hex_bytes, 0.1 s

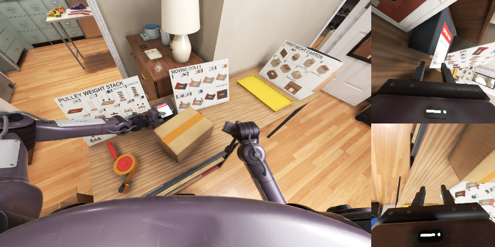R 233 542 340, 11 84 54, -90 -15 42, 40. L -145 610 491, 49 58 65, 35 -82 46, 40. Base. Head 0 54. Camera 691, 0 81 58, 100 0 0

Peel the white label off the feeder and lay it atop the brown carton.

800800800800800800A367FD801815800800800A20800800800800800
